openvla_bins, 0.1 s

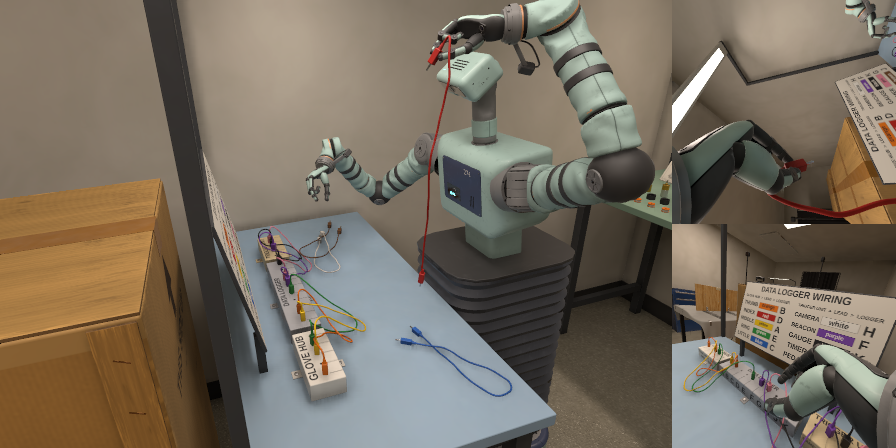R -46 -82 1381, 23 94 -25, -83 6 -55, 14, tips 12 21 105, 13 58 106, 5 37 62. L 184 -308 798, -81 58 -13, 55 66 -51, 2, tips 14 -28 104, 14 -47 105, 5 -38 52. Base. Camera 1535, -5 -91 -40

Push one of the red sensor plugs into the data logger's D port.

128 128 128 128 128 128 43 128 128 128 128 128 128 128 128 128 127 127 134 130 133 129 0 128 128 128 128 128 128 128 128 128 128 128 128
